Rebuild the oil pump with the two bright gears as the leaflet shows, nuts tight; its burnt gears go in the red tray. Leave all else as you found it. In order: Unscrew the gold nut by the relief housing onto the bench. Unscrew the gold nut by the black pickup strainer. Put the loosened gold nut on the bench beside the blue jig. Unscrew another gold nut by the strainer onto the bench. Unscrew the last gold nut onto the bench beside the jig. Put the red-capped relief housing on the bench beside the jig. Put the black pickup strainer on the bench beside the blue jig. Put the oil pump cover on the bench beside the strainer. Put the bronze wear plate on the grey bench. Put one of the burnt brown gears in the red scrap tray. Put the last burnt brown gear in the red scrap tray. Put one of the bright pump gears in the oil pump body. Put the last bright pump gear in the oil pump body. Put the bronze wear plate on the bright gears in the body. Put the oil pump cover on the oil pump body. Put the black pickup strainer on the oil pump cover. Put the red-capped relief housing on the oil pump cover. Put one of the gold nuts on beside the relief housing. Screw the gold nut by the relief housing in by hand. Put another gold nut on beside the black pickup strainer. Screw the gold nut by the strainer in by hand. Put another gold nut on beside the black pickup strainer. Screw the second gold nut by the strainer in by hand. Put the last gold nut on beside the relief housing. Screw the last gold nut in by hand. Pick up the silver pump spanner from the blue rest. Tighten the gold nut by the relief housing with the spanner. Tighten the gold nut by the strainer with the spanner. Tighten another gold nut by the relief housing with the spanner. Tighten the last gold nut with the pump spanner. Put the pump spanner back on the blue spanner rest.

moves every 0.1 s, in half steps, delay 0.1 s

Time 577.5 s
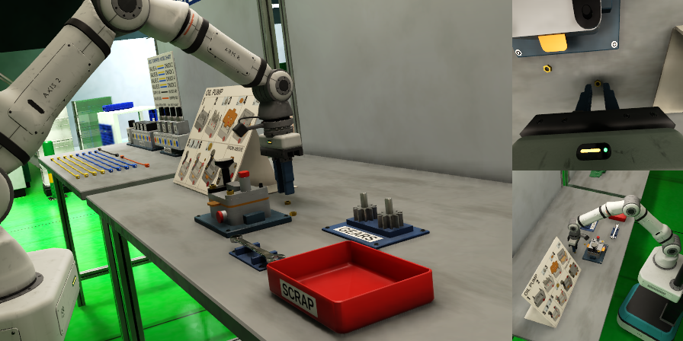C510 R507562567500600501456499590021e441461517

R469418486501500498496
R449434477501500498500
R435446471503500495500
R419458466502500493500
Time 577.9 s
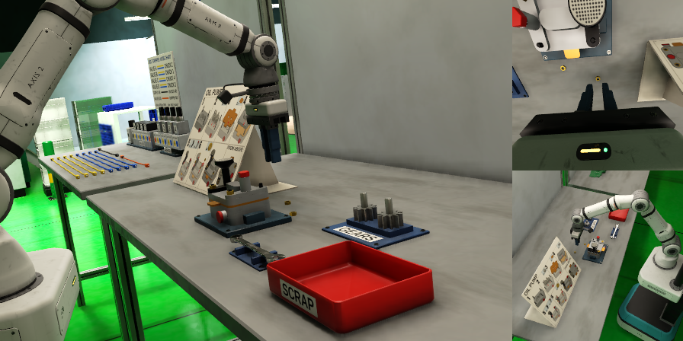C510 R500546564502600502456499590017e429450509

R409464460504500493500
R408468458504500493500
R411472460502502493500
R418484464503502495500
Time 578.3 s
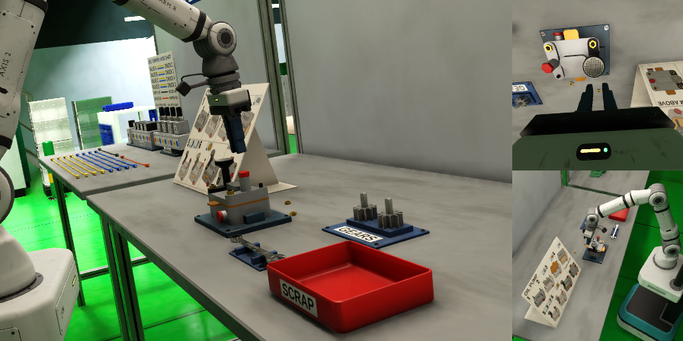C510 R481539555508600505456499590017e411438497

R430502469503500495500
R446526474
R461548482499500498500
R479568492500500500500
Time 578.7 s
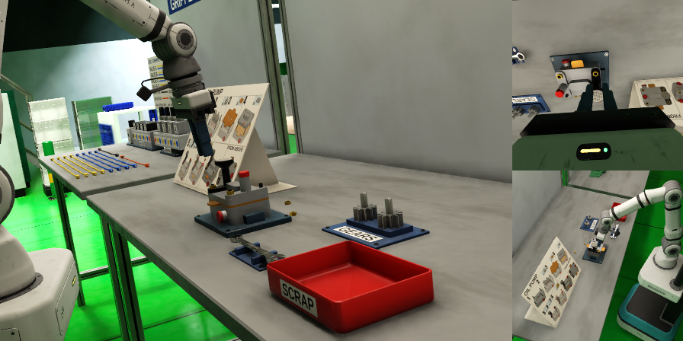C510 R467541548512599506457499590017e403435491

R491574497
R498556499
R505530503501500498500
R528508517508500485500
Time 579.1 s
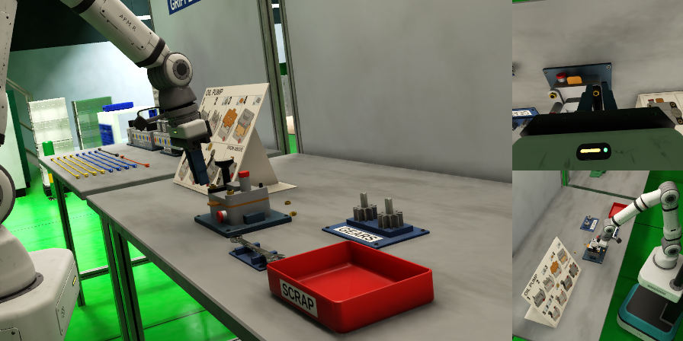C510 R465554548512599506457500590017e407437496

R548500528512500476500
R543498527511500480500
hold
R514506512
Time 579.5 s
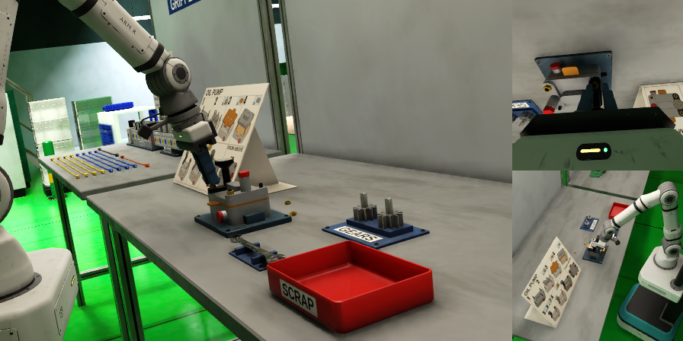C510 R471554550523597511457500590017e407437496

hold
R513508509
R517508501
R514510492502498499500
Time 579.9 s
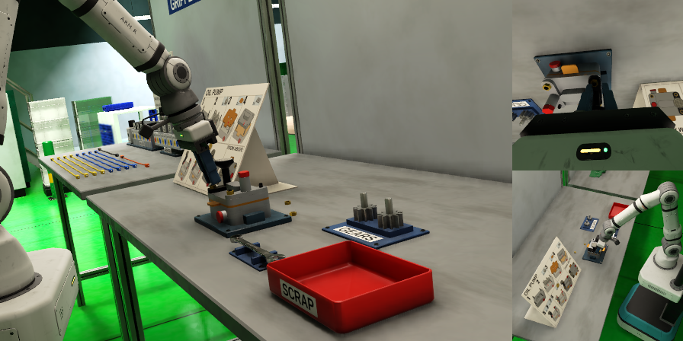C510 R471554551523597511457500590017e408437496

R482510476495500512500
R453508468490500522500
R456502484491500517500
R481500506497500505500
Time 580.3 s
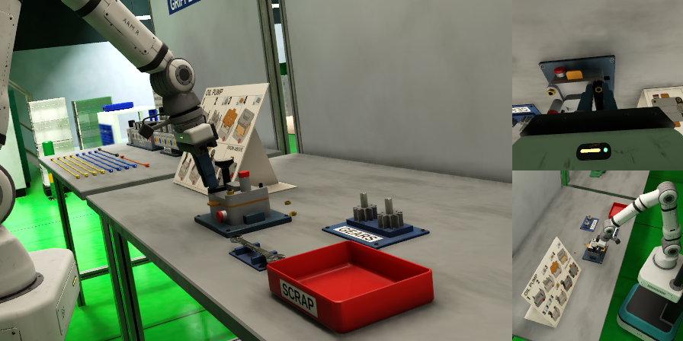C510 R467555546514599507457499590017e407437495

R523498527507500488500
R549496531512500478500
R548494521511498480500
R520498503504498493500
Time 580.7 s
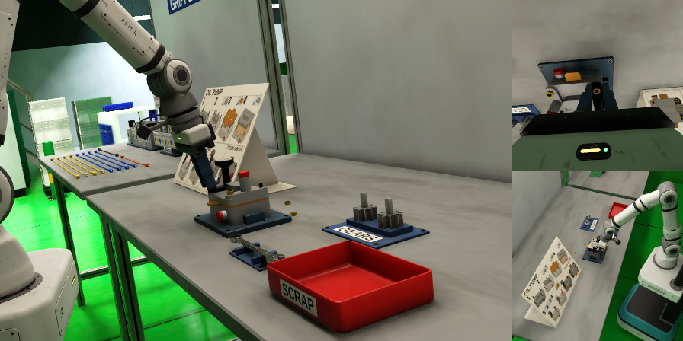C510 R472555550522597511457500590018e408437496

R479500479495500512500
R451500469490500524500
R456502486491500519500
R481500506497500505500
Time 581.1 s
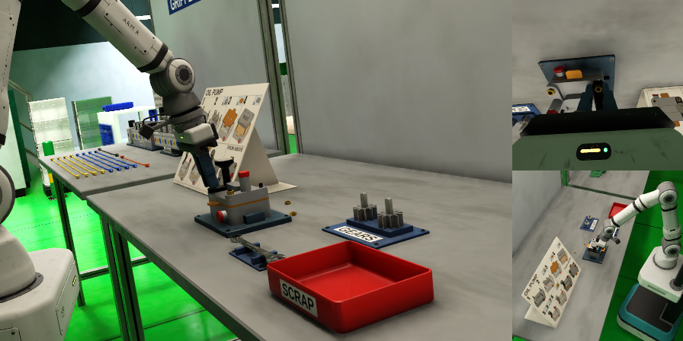C510 R467555546514599508457499590017e407437495

R523498527505500488500
R549496531512500476500
R548494521511500480500
R519498501505498494500
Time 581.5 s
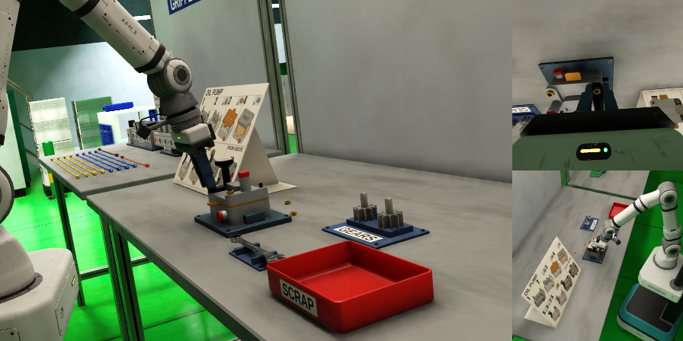C510 R472555550523597511457500590018e408437496

R479500479497498511500
R451502469490500524500
R456502484491500519500
R482500503495500506500
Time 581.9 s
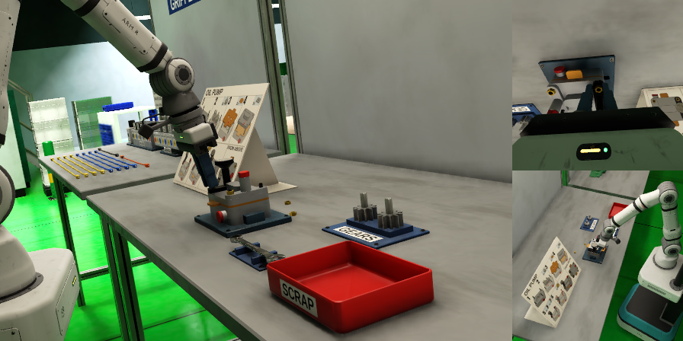C510 R467555547513599508457499590017e407437495

R522498525505500488500
R550498533512500476500
R548496521511500480500
R520498503
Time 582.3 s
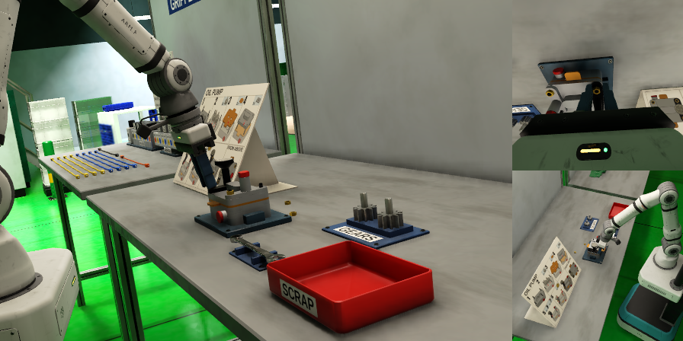C510 R472555550523597511457500590018e408437496

R479500479495500512500
R451500469490500524500
R456500484491500519500
R480500504497500505500
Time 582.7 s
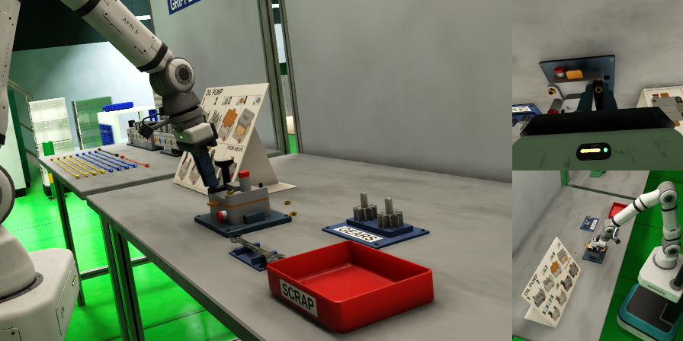C510 R467555547514599508457499590017e407437495

R522500525505500488500
R549500531512500478500
R548496521511498480500
R520498503504498493500
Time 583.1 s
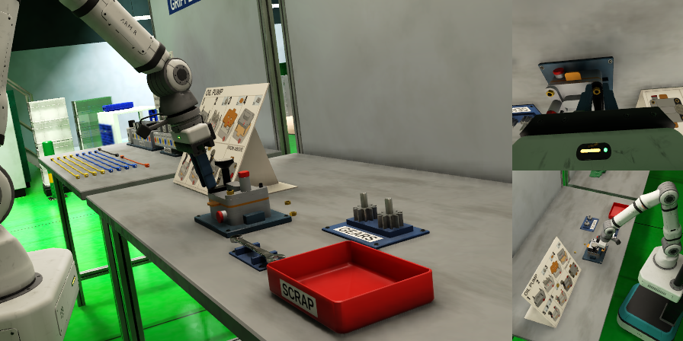C510 R472555550522597511457499590018e408437496

R480500481495500512500
R451500469490500524500
R458500485491500519500
R480498504497500505500
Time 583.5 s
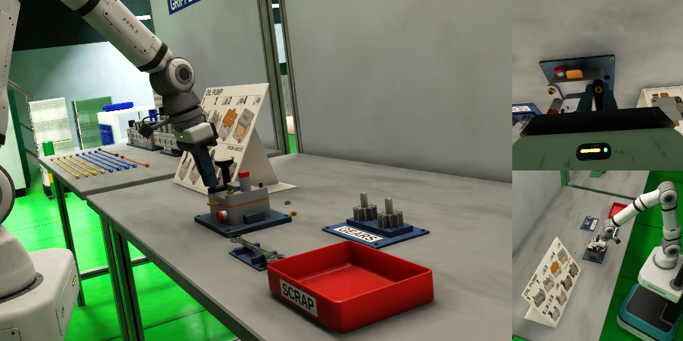C510 R467555547514599508457499590017e407437495

R523500527507500488500
R549502531512500478500
R548500521511500480500
R520500503502498493500
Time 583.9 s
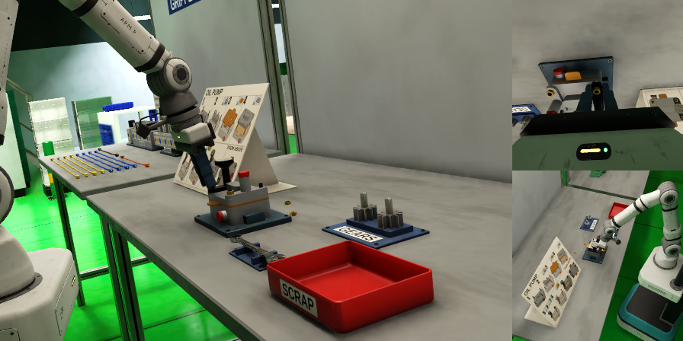C510 R472555550522597511457499590018e408437496

R477500480495500512500
R451500469489500526500
R455500490485500534500
R474498510484500532500
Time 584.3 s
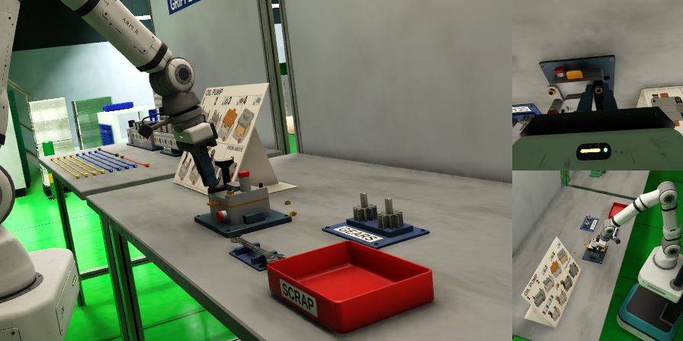C510 R467555547512599507457499590017e408437496

R508500519490500522500
R530502510
R535502498500500500500
R531500493
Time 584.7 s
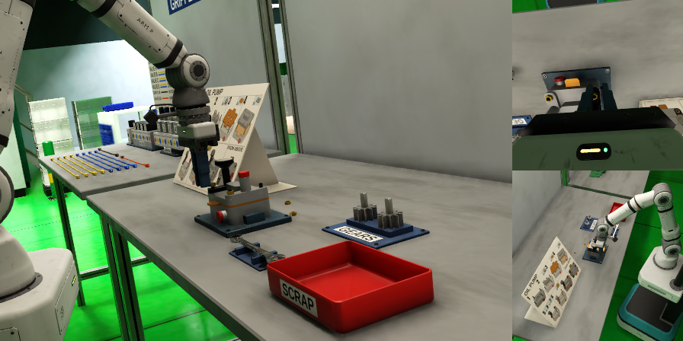C510 R467554548498600500457499590018e414440500

R498502486
R471498479
R469498495
R482498518
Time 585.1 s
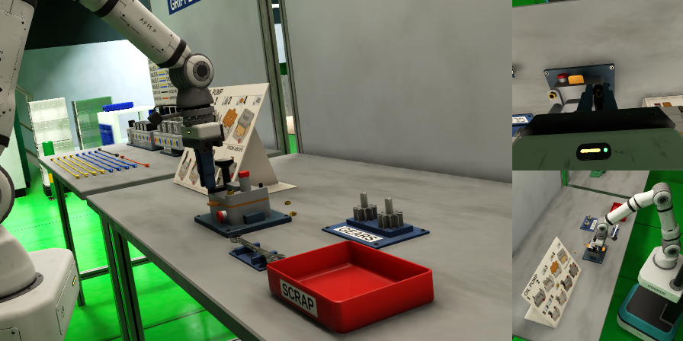C510 R466555546499600501457499590017e412439498

R509500524
R530500510
R532500497
R522500496
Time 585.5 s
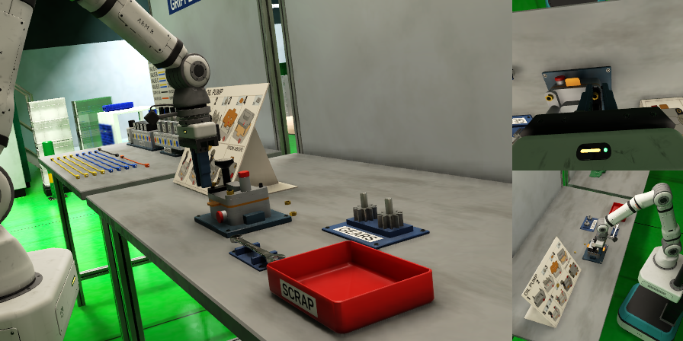C510 R468554548499600500457499590017e414440500

R490500482
R473498479
R470500498
R483498520
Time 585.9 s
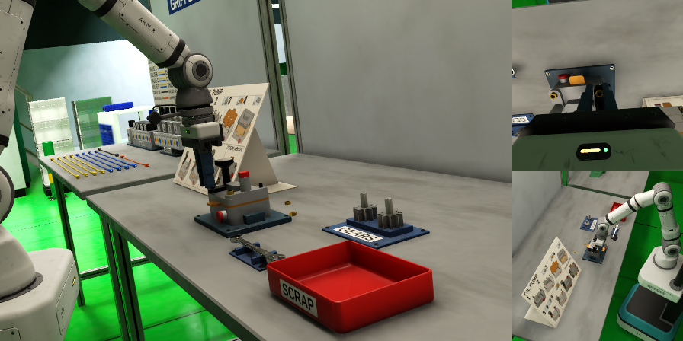C510 R466555546499600501457499590017e412439498

R509500522
R532502509
R534500500
R529500506501500498482
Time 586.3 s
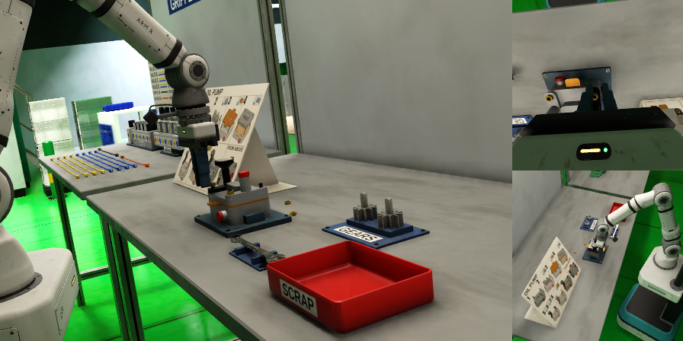C510 R468554548499600500457499590017e414440500

hold
R499496498
hold
R498500501501496502500
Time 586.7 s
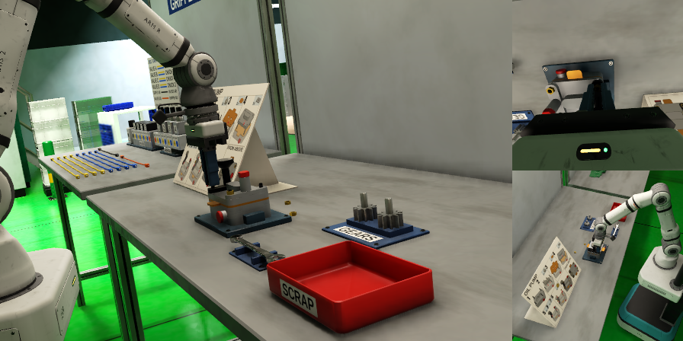C510 R470554549500600500457500590012e415440500

R498498501501484502500
R498496501500470500500
R498494501502464499500
R500494500502466499500
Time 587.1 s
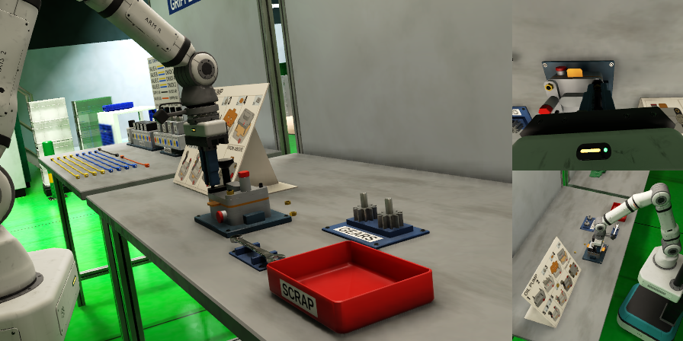C510 R470554549499600500444499583012e414440500

R502496499500478500500
hold
hold
R486490494500506500500
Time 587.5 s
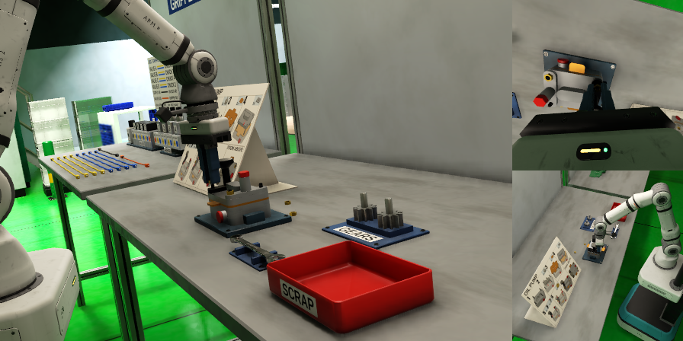C510 R470553549499600501434499575012e414440500

R471482488500514500500
R457488482500524500500
R448508478500528500500
R452530479500526500500
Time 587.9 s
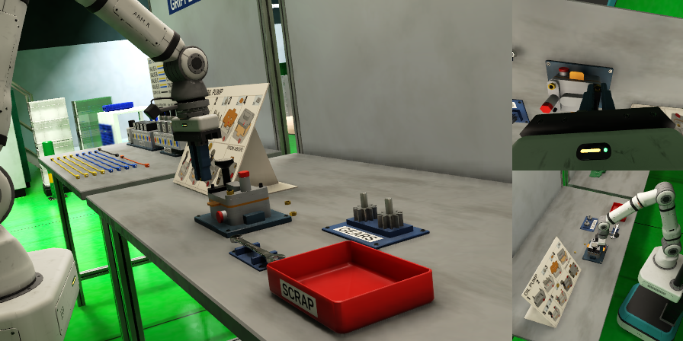C510 R463551546500600501444499583012e408437496

R461546482500520500500
R474564489501514502500
R484576494501508502500
R493570498
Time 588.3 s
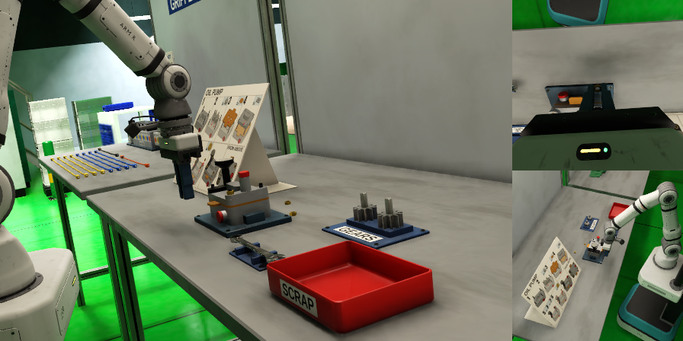C510 R456563543499600501455499589012e411439499

R498556499
R500536500
R500518500
R500506500
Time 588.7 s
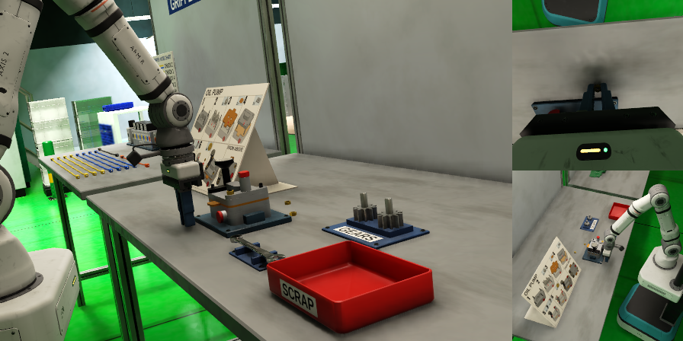C510 R456573543499600501456499590012e415441504

R499500498500500500510
R499500498500500500509
hold
hold
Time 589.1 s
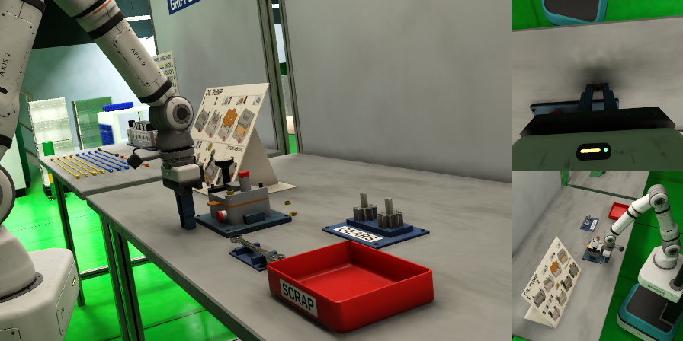C510 R455574542499600501456499590022e416442504

hold
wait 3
R504478499
R510458493500500500496
R530442474
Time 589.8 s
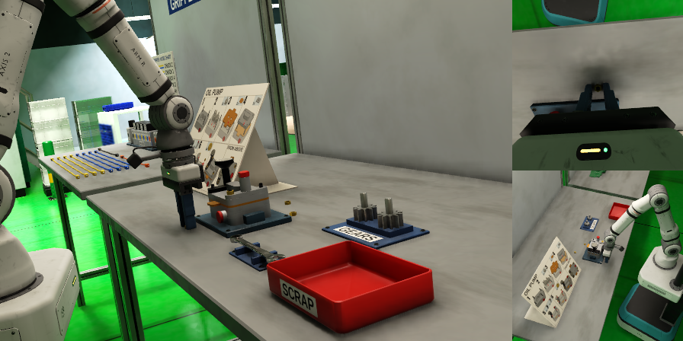C510 R456571542499600501456499590021e413440501

R550438458498502501500
R566436447
R567442445
R560462449
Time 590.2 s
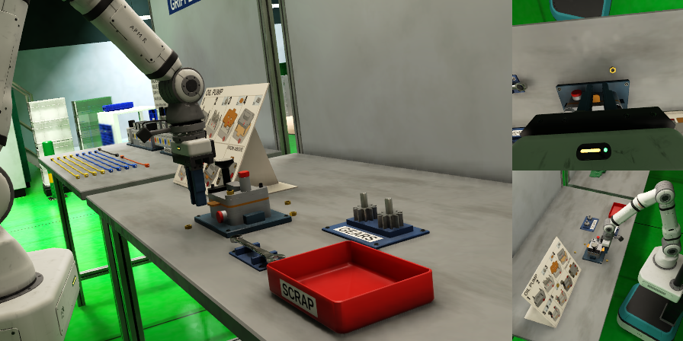C510 R467558533499600501456499590017e412437492

R547484461
R527500477
R513508496
R529506514
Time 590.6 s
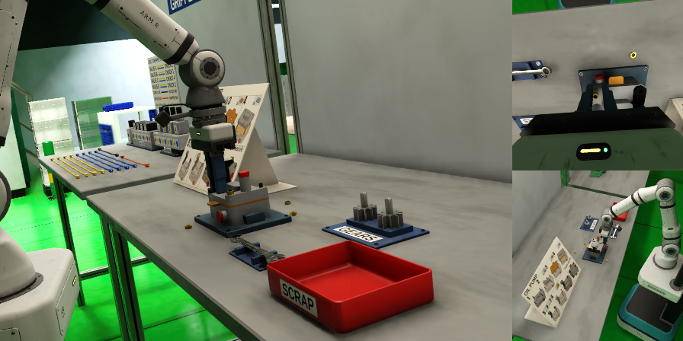C510 R475555526499600501456499590017e414438491

R550504527
R550502527
hold
hold
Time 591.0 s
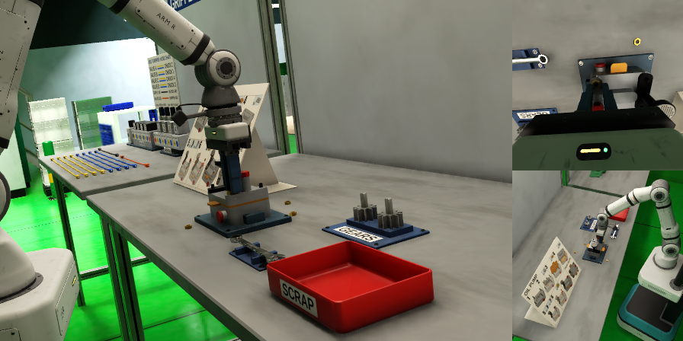C510 R483556530498600499456500590018e420441494

hold
hold
R503500495
R500498485
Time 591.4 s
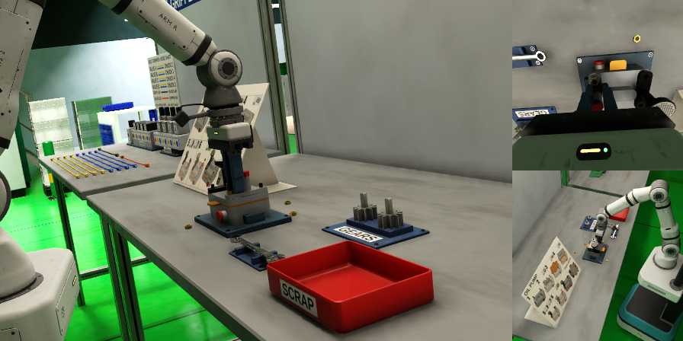C510 R483556530499600500456500590017e420441494

R476498474
R449498469
R453498481500500500500
R480498502
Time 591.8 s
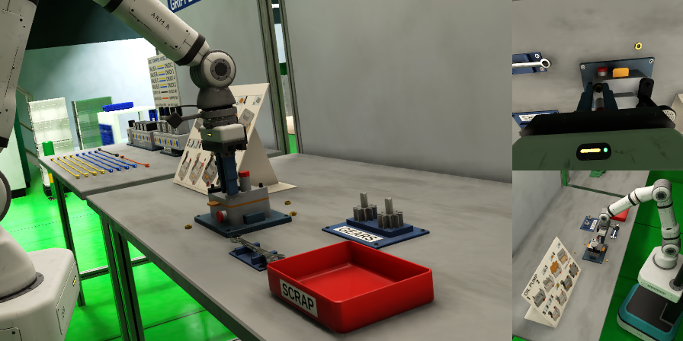C510 R477555525499600501456499590017e414438491

R523502527
R549502531
R549502519
R521502500
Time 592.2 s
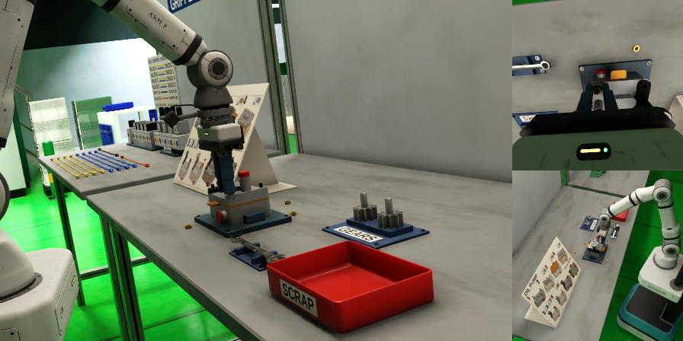C510 R482555529499600500457499590017e420440494

R478498475
R449496467
R453498483
R482496503
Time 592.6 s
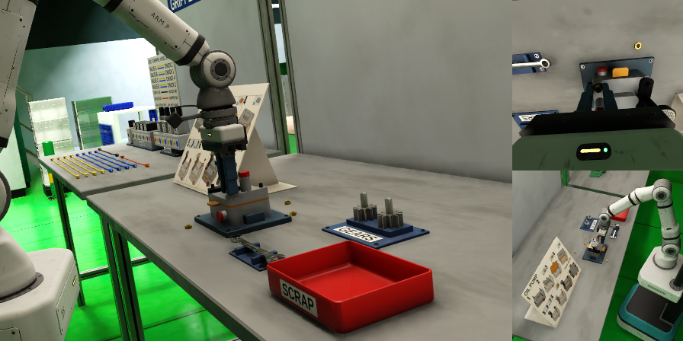C510 R477555525499600501457499590017e414438490

R523500527
R549502531
R549502519
R520502498
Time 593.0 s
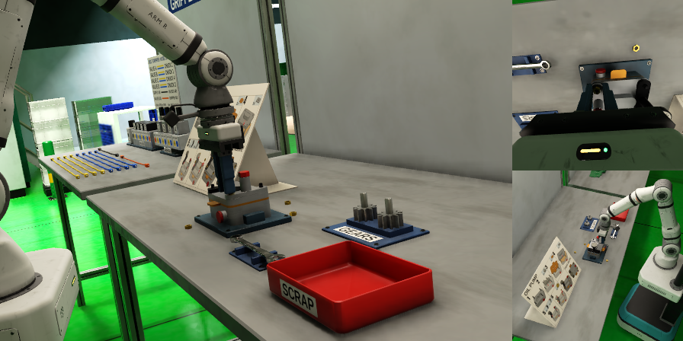C510 R482555529499600500457499590017e420440494

R476500476
R449498469
R453498481
R482496501
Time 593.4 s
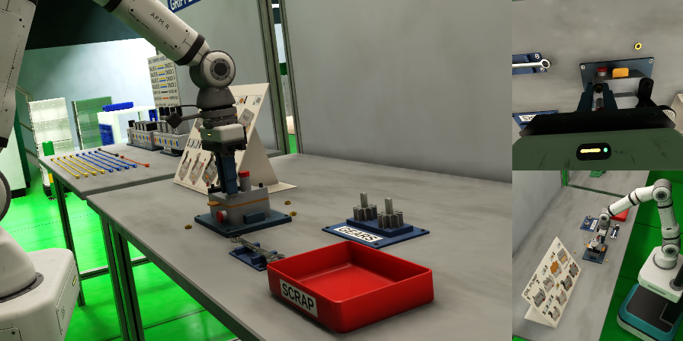C510 R477555525499600501457499590017e414438490

R523500527
R549502531
R549502519
R521502500
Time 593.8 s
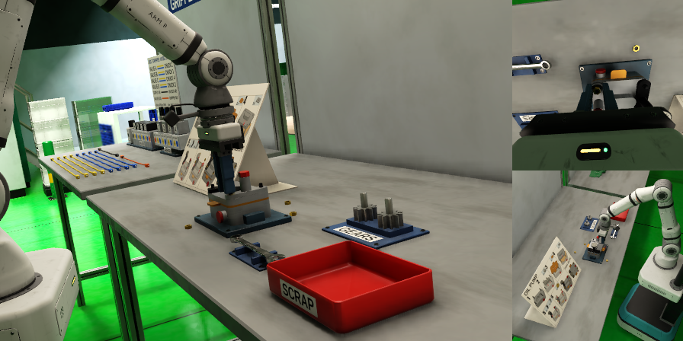C510 R482555529499600500457500590017e420440494

R478498475
R449498469
R453498481
R480496502
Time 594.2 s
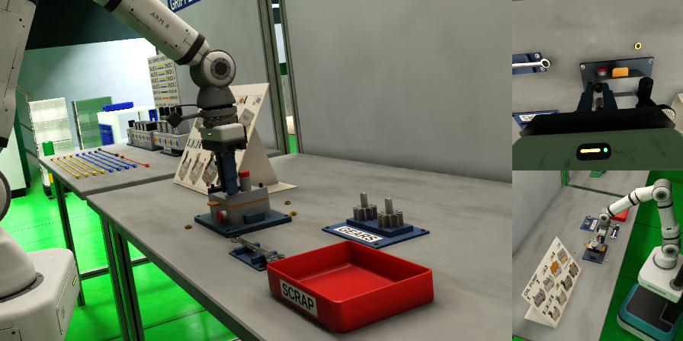C510 R477555525499600501457499590017e414438490

R523500527
R551502531
R549502519
R519500501
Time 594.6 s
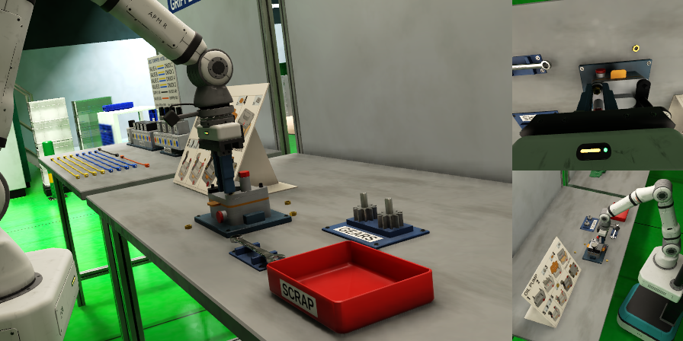C510 R482555529499600500457499590017e419440494

R476498474
R450498467
R455498482
R482498503
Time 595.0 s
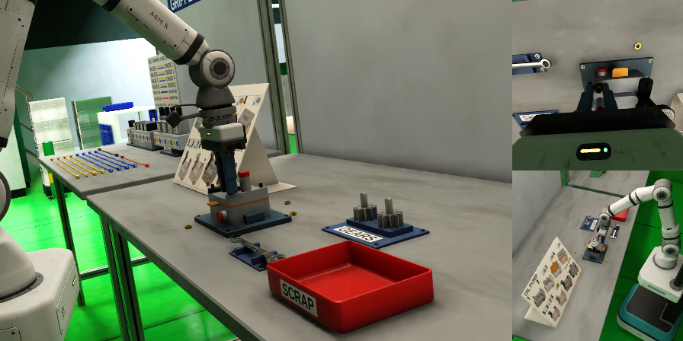C510 R477555525499600501457499590017e414438490

R522500525
R549502531
R549500519
R521500500
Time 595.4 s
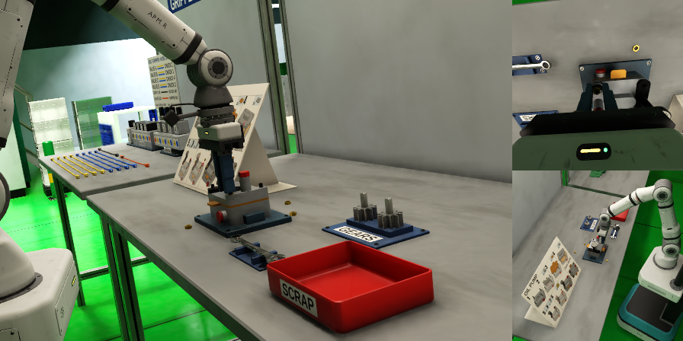C510 R482555529499600500457499590017e419440494

R476498476
R449500469
R450500486
R474498510
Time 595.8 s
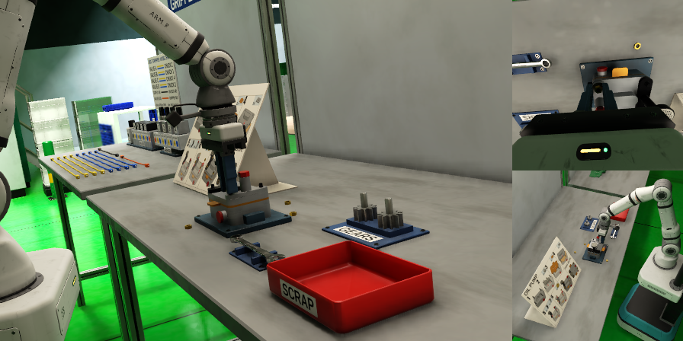C510 R477555525499600501457499590017e414438490

R508500521
R530502510
R534500496
R525500495
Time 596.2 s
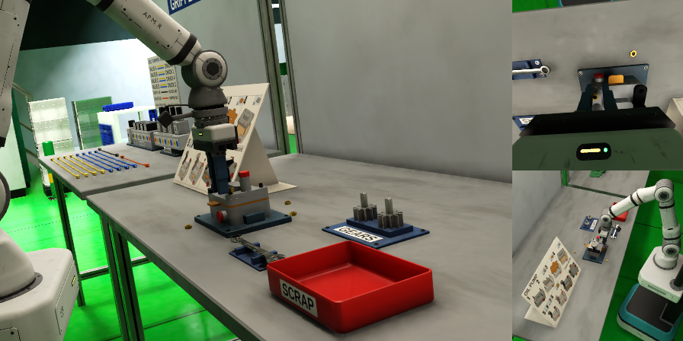C510 R478555527499600500457499590017e417439492

R491500484
R471498479
R472498498
R483498520
